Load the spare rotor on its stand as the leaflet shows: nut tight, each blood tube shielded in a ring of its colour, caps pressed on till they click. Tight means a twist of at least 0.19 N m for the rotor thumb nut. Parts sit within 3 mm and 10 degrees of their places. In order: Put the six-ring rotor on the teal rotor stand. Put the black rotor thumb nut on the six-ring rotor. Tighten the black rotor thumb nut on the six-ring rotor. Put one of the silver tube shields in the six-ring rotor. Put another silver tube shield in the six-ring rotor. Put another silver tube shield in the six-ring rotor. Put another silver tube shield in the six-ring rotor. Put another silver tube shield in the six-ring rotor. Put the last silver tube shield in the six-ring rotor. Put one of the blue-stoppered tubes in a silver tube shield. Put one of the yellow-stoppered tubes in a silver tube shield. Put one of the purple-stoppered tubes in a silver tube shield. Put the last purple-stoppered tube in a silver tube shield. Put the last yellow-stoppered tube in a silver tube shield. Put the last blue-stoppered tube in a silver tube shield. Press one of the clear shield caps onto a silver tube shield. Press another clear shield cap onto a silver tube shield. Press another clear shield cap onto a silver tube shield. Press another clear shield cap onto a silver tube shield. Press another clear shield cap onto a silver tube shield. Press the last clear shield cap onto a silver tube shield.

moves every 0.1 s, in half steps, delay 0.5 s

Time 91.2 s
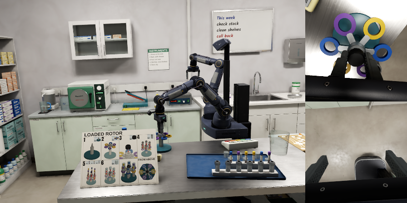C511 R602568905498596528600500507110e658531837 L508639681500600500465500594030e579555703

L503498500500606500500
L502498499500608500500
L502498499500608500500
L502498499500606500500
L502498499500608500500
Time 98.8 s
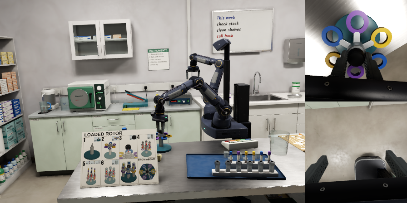C511 R602568906498596527600500507110e658531837 L508639681500600500430500572031e578555706

L503498500500614500500
L503498500500610500500
L503498500500610500500
L503498500500610500500
L503498500500612500500
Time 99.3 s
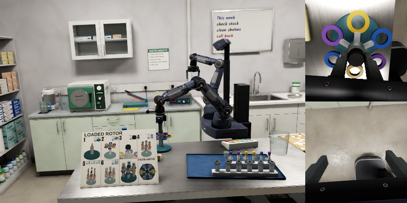C511 R602568906498596527600500507110e658531837 L508639681500600500524500597031e580556700

L502498499500612500500
L502498499500612500500
L503498500500612500500
L503498500500612500500
L503498500500610500500
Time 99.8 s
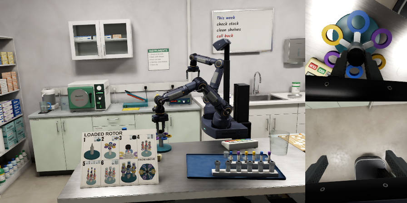C511 R602568905498596528600500507110e658531837 L508639681500600500596500528031e582557694

L503498500500602500500
L502498499500564500500
hold
hold
L502498499498500501510
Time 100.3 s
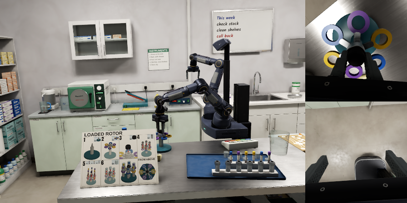C511 R602568905498596528600500507110e658531837 L508639681500600500573500432031e583560689

hold
L503498500500498500500
hold
hold
L501498502500472500500
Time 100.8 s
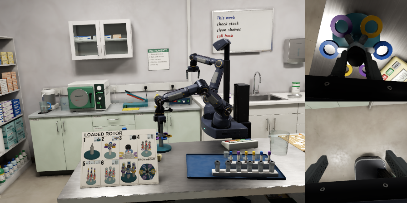C511 R602568906498596528600500507110e658531837 L508639681500600500533500406031e584561687

L501498502500428500500
L501498502500400500500
L503498500500390500500
L503498500500390500500
L503498500500390500500
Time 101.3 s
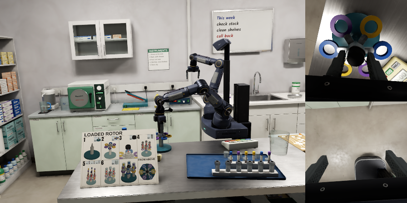C511 R602568905498596528600500507110e658531837 L508639680500600500534500406041e584561687

L501500502500388500500
L501498502500390500500
L503498500500388500500
L502498499500388500500
L503498500500390500500
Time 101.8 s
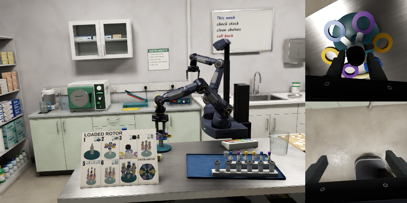C511 R602568905498596528600500507110e658531837 L508639681500600500593500464041e583559691

L503498500500392500500
L501498502500390500500
L501500502500390500500
L503500500500388500500
L503498500500388500500
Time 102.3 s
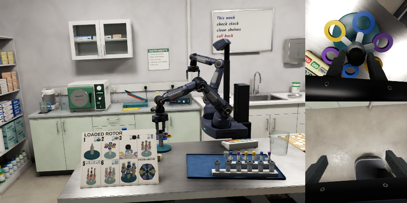C511 R602568905498596528600500507110e658531837 L508639681500600500578500562041e581557696

L501498502500392500500
L500498500500388500500
L502498499500388500500
L503498500500390500500
L503498500500388500500
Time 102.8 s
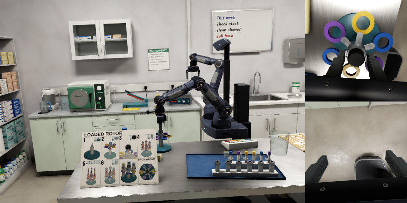C511 R602568905498596528600500507110e658531837 L508639681500600500488500599041e580555702

L501498502500392500500
L503498500500390500500
L503498500498392501500
L503500500498390501500
L501500502501388502500
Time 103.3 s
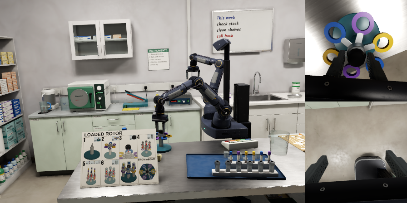C511 R602568905498596528600500507110e658531837 L508639680500600500408500540041e577555708

L502498499501390502500
L502498499500392500500
L503498500500418500500
L501498502500460500500
L503498500
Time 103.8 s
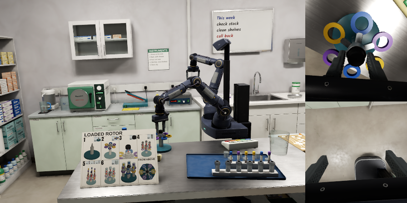C511 R602568905498596528600500507110e658531837 L508639681500600500418500443041e575555714

L503500500500500500481
hold
L502498499
hold
hold
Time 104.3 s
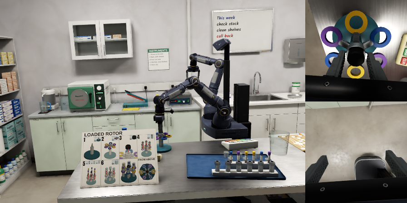C511 R602568906498596528600500507110e658531837 L508639681500600500481500402041e572556718

L502498499500530500500
L503498500500574500500
L503498500500600500500
L503498500500610500500
L502498499500612500500
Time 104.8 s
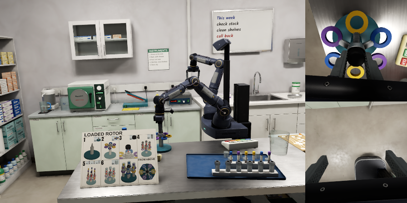C511 R602568906498596528600500507110e658531837 L508639681500600500482500402031e572556718

L502498499500612500500
L502498499498610501500
L502498499500608500500
L502498499500610500500
L502498499500612500500
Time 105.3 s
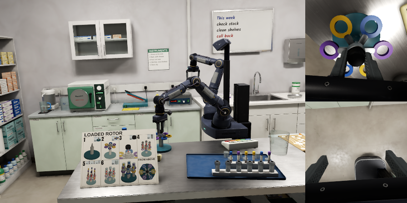C511 R602568905498596528600500507110e658531837 L508639681500600500426500433031e574555714

L502498499500610500500
L503498500500612500500
L503498500500610500500
L503498500500612500500
L502498499500610500500
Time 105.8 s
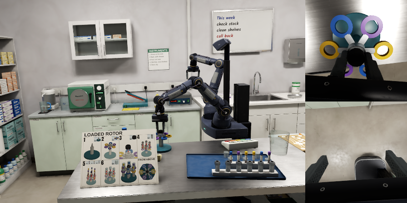C511 R602568906498596527600500507110e658531837 L508639681500600500404500529031e577555708

L502498499500612500500
L502498499500612500500
L503498500500610500500
L503498500500610500500
L503498500500612500500
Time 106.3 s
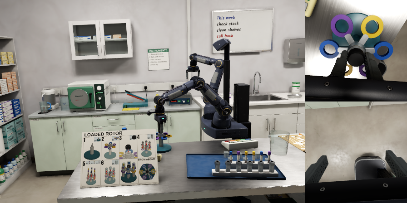C511 R602568905498596528600500507110e658531837 L508640681500600500466500594031e579555702

L503498500500610500500
L503498500500612500500
L502498499500610500500
L502498499500610500500
L502498499500610500500
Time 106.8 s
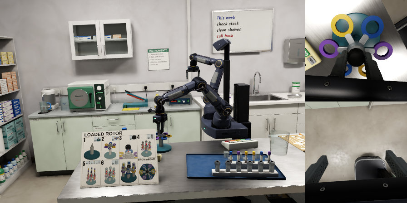C511 R602568905498596528600500507110e658531837 L508640681500600500563500578031e581557696

L502498499500612500500
L503498500500612500500
L503498500500608500500
L502498499500584500500
L502498499500540500500
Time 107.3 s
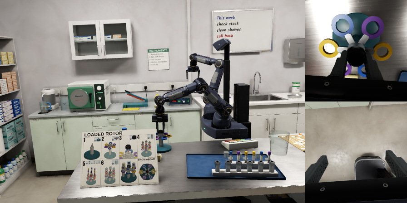C511 R602568906498596528600500507110e658531837 L508640681500600500597500476031e583559691

hold
hold
L502498499498498501510
L502498499498498501509
hold
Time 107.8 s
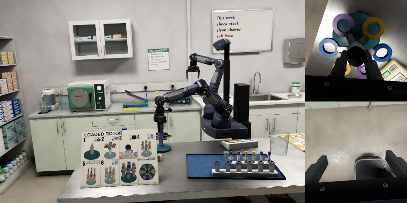C511 R602568905498596528600500507110e658531837 L508640681500600500537500407031e584561687

hold
hold
hold
L503498503500490500500
L503498503500450500500
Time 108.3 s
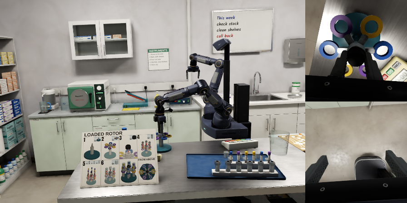C511 R602568906498596528600500507110e658531837 L508640681500600500533500405031e584561687

L501498502500410500500
L503498500500392500500
L503498500500390500500
L501498502500390500500
L501500502500388500500
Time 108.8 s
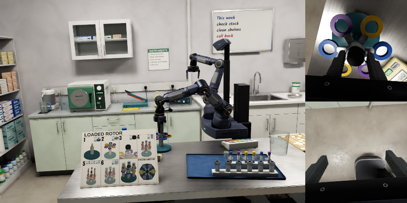C511 R602568905498596528600500507110e658531837 L508640680500600500540500408040e584561687

L503500500500388500500
L503498500500392500500
L503498500500390500500
L501498502500390500500
L501498502500392500500
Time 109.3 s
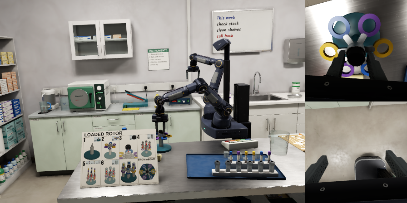C511 R602568905498596528600500507110e658531837 L508640681500600500599500484040e583559691

L502498499500392500500
L502498499500390500500
L503498500500390500500
L503498500500390500500
L503498500500390500500
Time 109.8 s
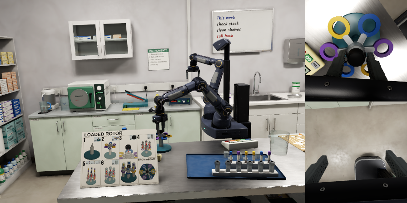C511 R602568905498596528600500507110e658531837 L508640681500600500565500576040e581557696

L501498502500392500500
L501498502500392500500
L501498502498388501500e489498530
L503500500498390501500
L503500500500388500500
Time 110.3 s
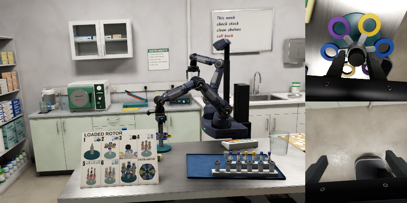C511 R602568905498596528600500507110e658531837 L508640680500600500468500595040e579555702

L502498499500388500500
L502498499500390500500
L503498500501388502500
L503498500500388500500
L501498502500392500500
